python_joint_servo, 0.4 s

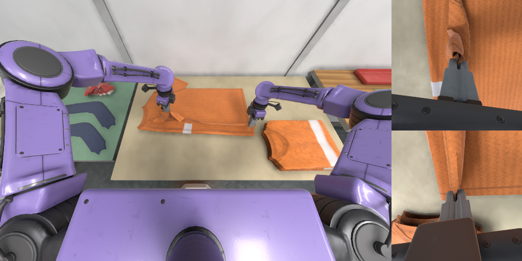R joints 103 44 44 84 -43 -80 -40, 494 -314 863, -25 0 -97, 97 0 -25, 4. L joints 116 17 38 85 -40 -70 -38, 546 157 932, -2 12 -99, 96 -26 -5, 3. Torso joints 803. Base. Head 0 62. Camera 114 0 1500, 47 0 -88, 0 -100 0
right.servo_j([1.800, 0.769, 0.769, 1.462, -0.755, -1.404, -0.701])
right.gripper.move(0.004)
left.servo_j([2.028, 0.290, 0.665, 1.490, -0.696, -1.220, -0.672])
left.gripper.move(0.003)
torso.move(0.803)
base.move(0.000, 0.000, 0.000)
head.move(0.001, 1.083)

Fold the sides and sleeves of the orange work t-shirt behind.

right.servo_j([1.883, 0.870, 0.728, 1.646, -0.882, -1.330, -0.633])
right.gripper.move(0.000)
left.servo_j([2.217, 0.321, 0.592, 1.789, -0.717, -1.118, -0.412])
left.gripper.move(0.000)
head.move(-0.001, 1.082)
